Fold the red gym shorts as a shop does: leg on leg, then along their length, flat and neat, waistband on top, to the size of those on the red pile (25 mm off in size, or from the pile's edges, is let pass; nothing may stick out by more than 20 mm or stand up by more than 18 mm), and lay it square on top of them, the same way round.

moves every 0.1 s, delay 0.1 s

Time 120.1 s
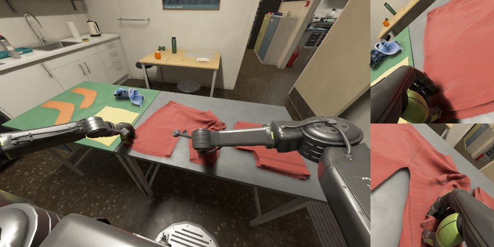C545 R520632333500600500535500594027t515524624i521566625m504568624r488570622l472572609e580558287 L426632348501600501480501402028t515474624i521431625m504430625r487430622l472428609e373558269 E515544

Rt500500501i500505501m500501501r500498500l500498500 Lt500503501i500500501m500501501r500502500l500502500
Rt501507499i500499500r500493500l500493500 Lt501495499i500502500m500501500r500505500l500505500
R501502499t501517497i500493499m500497500 Lt501483496i500508498m500504499
Rt502526492i500488497m500494499 Lt502474492i500513496m500507497
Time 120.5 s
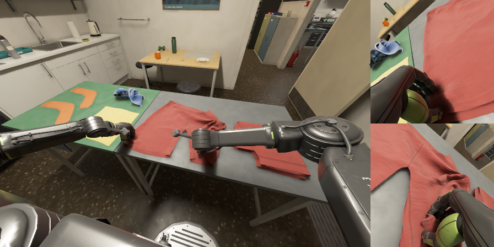C545 R520632333500600500535500594027t515526624i521567625m504569625r488566622l472568609e580558287 L426632348500600500480500402028t515474624i521431625m504430625r487433622l472431609e373558269 E515544

R501503499t502522493i500488497 Lt502479493m500506498r500502500l501502500
Rt502516494i500490497m500494499r500498500l501498500 Lt502481492i499512496m500507498r500502500l501502500
Rt501507498i500493499r500497500l501497500 L500501498t502489496i499509498r500503500l500503500
Rt500502500i500495499m500498500r500497500l500497500 L501501498t501494498i499506499m500503500r500503500l500503500
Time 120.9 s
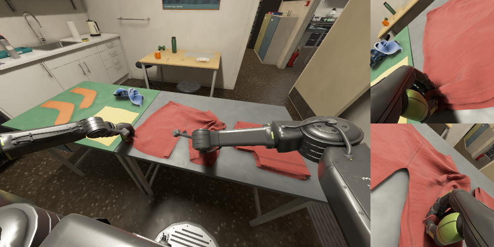C545 R520632333500600500535500594003t517544620i521560624m504564623r488563622l472565609e580558287 L426633348500600500480500402001t516454618i521439623m504438623r487436622l473434609e373558269 E515544

Rt500498501i500497500m500498501r500497500l500497500 L500502498t501499500i500504500m500501501r500503500l500503500
R500503498t499496502i500498500r500497500l500497500 Lt500502502i500503500r500503500l500503500
Rt499495502i500499500m500499501 Lt500505503i500501501m500500501
Rt499496502i500500501r500499500l500499500 Lr500502500l500502500
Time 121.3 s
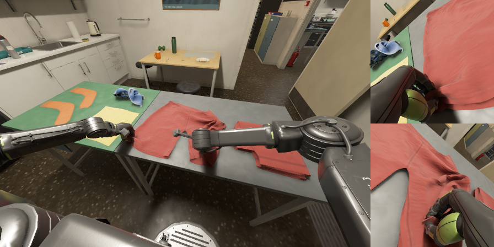C545 R520632333500600500535500594006t516540622i521559624m504562624r488559622l472561609e580558287 L426632348500600501480501402003t516457620i521440624m504438624r488440622l472438609e373558269 E515544

R500503497t499493502i500503501m500500501r500503500l500503500 Lm500501501r500502500l500502500
Rt500499501i500501501m500501501r500499500l500499500 Lt500496499i500503499m500502500
Rt501507498i500497499m500498500 L500502498t501494498i500504499m500503500r500502500l500502500
Rt502518494i500492497m500496499 Lt502486494i500509497m500505498
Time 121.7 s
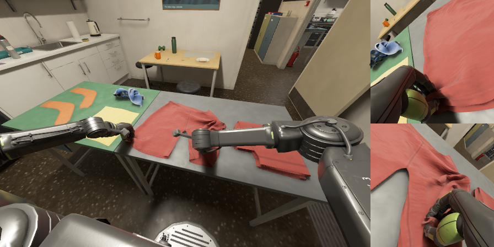C545 R520632333500600500535500594010t515536624i521559625m504563624r488559622l472561609e580558287 L426632348501600501480501402003t516458622i521441624m504440624r488442622l472440609e373558269 E515544

Rt503527488i499486495m500492498r500498499 Lt503480490i500513496m500506498
Rt504532482i499482492m500491497l500499500 L500503498t504471484i499518493m501509497
Rt505532482m500490497 Lt504471483i499519492m501508497
Rt505531481i499480491m501490496r500498500l500498500 L500502498t504470482m501509496r500501500l500501500
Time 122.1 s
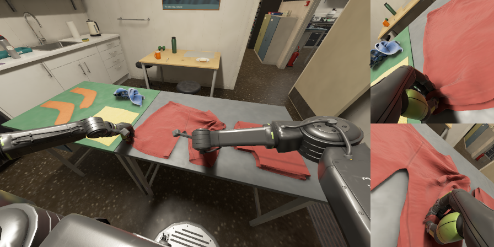C545 R520632333500600500535500594000t516544621i522558625m504560624r488557621l472559609e580558287 L426632348501600501480501402000t516456621i521441624m504442624r488443622l472441609e373558269 E515544

Li499521491m500509496r500502500l500502500
Rt504530482i495479491m501489496r500497500l500498500 Lt504470482
Ri491481492 Lm500510496r500502500
R500503498t502531482 Li500522491l500501500
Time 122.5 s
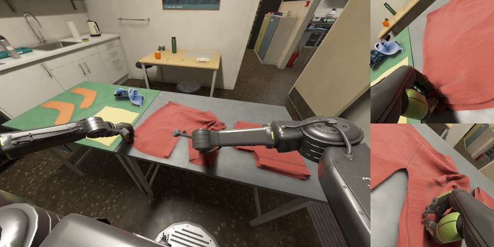C545 R520632333500600500535500594000t518545621i529557625m505560624r487556622l472557609e580558287 L426632348501600501480501402000t515455621i519441624m504443624r488445622l472443609e373558269 E515544

Ri493479490m500488495r500498500l500499500
R501503498i499477490m500488495
Lt506469482m501510496l500501500
Rt506531481 Lr500501500
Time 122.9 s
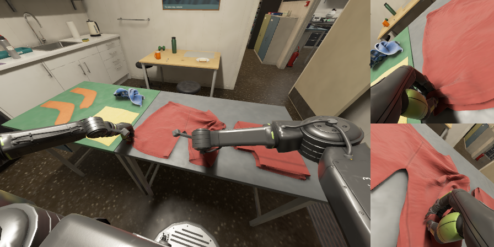C545 R520632333500600500535500594000t515545621i522558625m504561625r487555622l472556609e580558287 L426632348501600501480501402000t515455621i520441625m504443624r488446622l472444609e373558269 E515544

Li500523490
Rl500499500 Lm500511495
R501502498 Lt505469481l500501500
R501498498 L501499498r500501500
R502492498m500487495 L501494498t504469481i497524490
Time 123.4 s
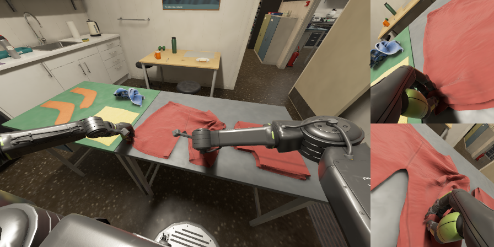C545 R520631333500600500535500594000t515545621i523558625m504561625r487555622l472555609e580558287 L426632348501600501480501402000t517454621i523441625m503444624r488447622l472445609e373558269 E515544

R504483497 L501486499
R505476495 L500479499t504469481l501501500
R507473494501499500500t506532481i497477489r500498499 L500476499501500500500i497525489m502510496r500501500
R509475494 L500477499502501500500
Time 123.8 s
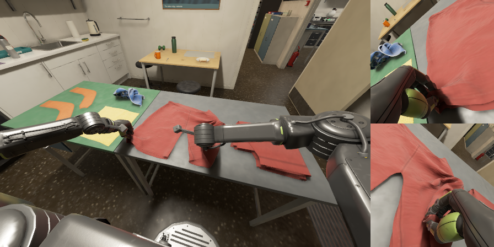C545 R521624331500600500535500594000t515545621i523558626m503559625r487554622l472555609e582554285 L426626347500600500480500402000t517453621i523440626m503444624r488448622l472446609e373557267 E515544

R512477493502498499500i497476489 L500479501502502500500m501511495l500501500
R515480492503497499500 L501480503502502500500t505469481
R517482492502497500500l500499500 L501481503502502500500i499526488
R518482491502498500500 L501482503502502500500
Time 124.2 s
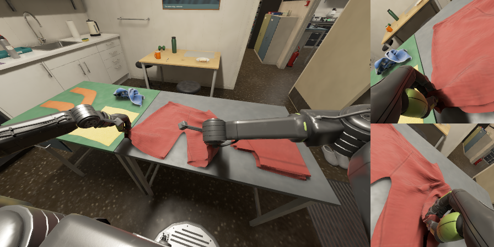C545 R527614329501600503531497595000t514545621i523558626m503560625r487554622l472555609e589547282 L426617349501600503478503403000t515453621i520440626m503444625r488448622l473447609e372557265 E515544

R519483490502498499500m502487494 L501483504502501500500i499527488r500501500
R520484491502498499500 L501483504502501500500
R520484491502498499500 L502484504502501500500
R519485491501498499500 L502484504502501500500
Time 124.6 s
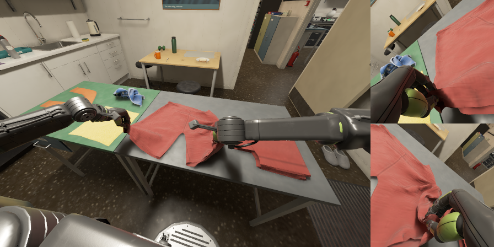C545 R535607325502600506528493596000t515545621i523558626m505560625r487554622l472554609e597543276 L426610351501600506475506403000t517453621i522440626m503445625r488449622l473447609e372557264 E515544

R514489493501499500500 L501487503502501499500t504469480
R509493495 L500492502
R505496497 L500496500
hold
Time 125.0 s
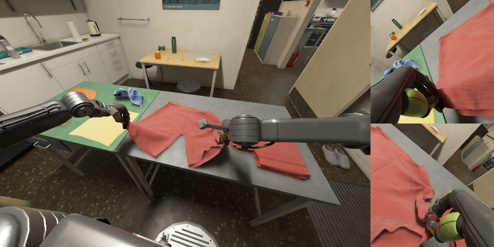C545 R540603323502600508527492596000t515545621i523558626m505560625r487553622l472554609e603540271 L426606353502600508475508404000t516453621i522440626m503445625r488449622l473447609e372556265 E515544

hold
hold
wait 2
R500499498500499500500
hold
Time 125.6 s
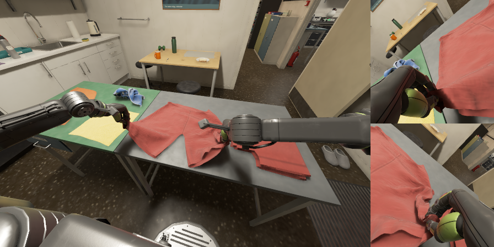C545 R540603323502600508527492596000t515545621i523558626m505560625r487553622l472554609e604540271 L426606353502600508475508404000t516453621i522440626m503445625r488449622l473447609e372556265 E515544

R502500496 L500499497
R503501493499500500500 L499499495499501501500
R504502488498500500500 L498500493498501501500
R505503484497500501500 L497501491
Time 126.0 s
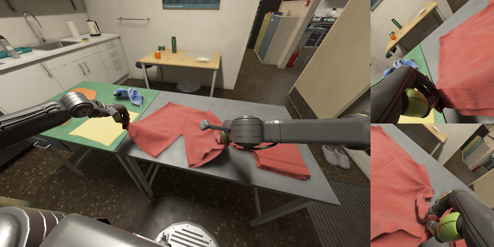C545 R541604321502600507526493596000t515545621i523558626m505560625r487553622l472554609e605540270 L426606352501600507474507404000t516453621i522440626m503445625r488449622l473447609e372556264 E515544

R506503483496500501500 L496502490498500500500
R506504483496500501500 L496503490497500501500
R506505483496500501500 L497503490497500501500
R507505483495500501500 L496503489498500501500
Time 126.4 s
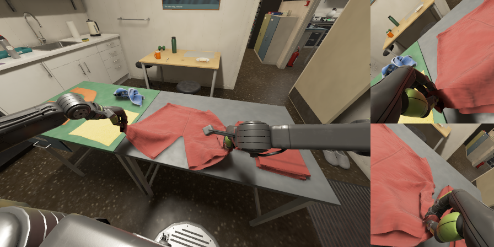C545 R543606315501600502526498597000t515545621i523558626m505560625r487553622l472554609e608541268 L424608348501600504474504404000t516453621i522440626m503445625r488449622l473447609e371557261 E515544

R506505483496500501500 L495503489498500501500
R506506484496500501500 L495504489497500500500
R506507484496500501500 L496504488497501500500
R507507484497500501500 L496505488
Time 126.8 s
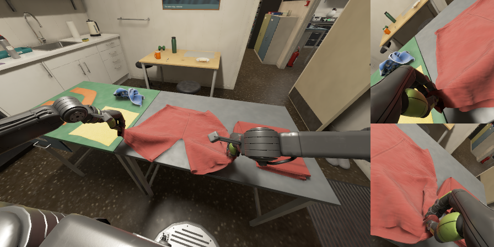C545 R545609307499600495526505596000t515545621i523558626m505560625r487553622l472554609e611542264 L422610344500600500474500404000t516453621i522440626m503445625r488449622l473447609e370557258 E515544

R507507484497500501500 L495506488499500501500
R507508485497500500500 L495506488498500501500
R507509486497500500500 L495506488498500501500e500504490
R507509486497500501500 L495507488498500501500
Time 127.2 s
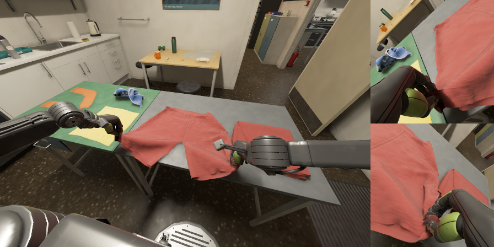C545 R547612301498600491526510596000t515545621i523558626m505560625r487553622l472554609e614544261 L419613339499600497473497404000t516453621i522440626m503445625r488449622l473447609e369557254 E515544

R505507489497500501500 L496505491
R504505493 L498504494499500500500
R502502496 L499501496
R501500498
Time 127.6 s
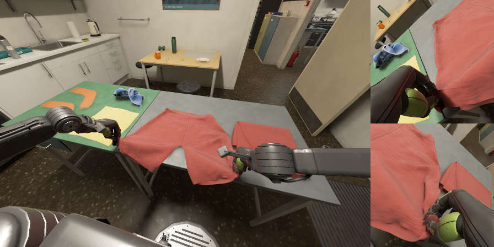C545 R549616296497599487526514596000t515545621i523558626m505560625r487553622l472554609e617546259 L417616335498600495473495404000t516453621i522440626m503445625r488449622l473447609e369558251 E515544

hold
hold
hold
hold
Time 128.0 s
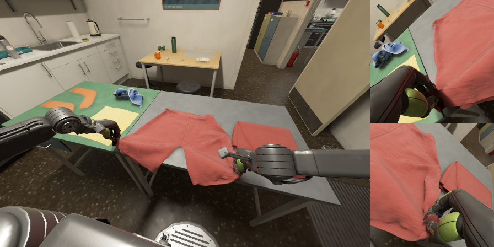C545 R549616296497599487526514596000t515545621i523558626m505560625r487553622l472554609e617546259 L417616335498600495473495404000t516453621i522440626m503445625r488449622l473447609e369558250 E515544

hold
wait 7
R501502497499500501500 L500502497
R502506495498500501500 L499505495499500501500
R502509493497500501500 L498509493498499501500
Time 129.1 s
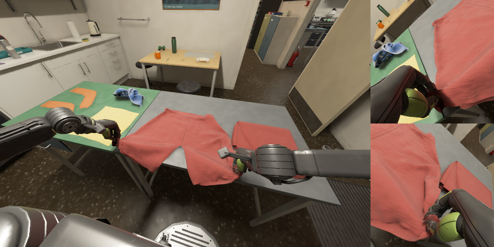C545 R549616296496599486526514596000t515545621i523558626m505560625r487553622l472554609e617547258 L417616334498600495473495404000t516453621i522440626m503445625r488449622l473447609e369558250 E515544

R502512491496500501500 L498511491497499501500
R503513491496500501500 L499513491497500501500
R503513493496500501500 L499513493497500500500
R503514494497500501500 L499514494497500500500
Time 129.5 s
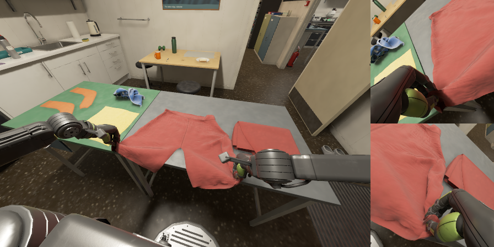C545 R550621292495598481526520595000t515545621i523558626m505560625r487553622l472554609e618550258 L416622331497600491474490404000t516453621i522440626m503445625r488449622l473447609e369558249 E515544

R503513495498500501500e501504499 L499514494497500501500
R502510496498500501500 L500510496
R502506497 L500505497
L500502498
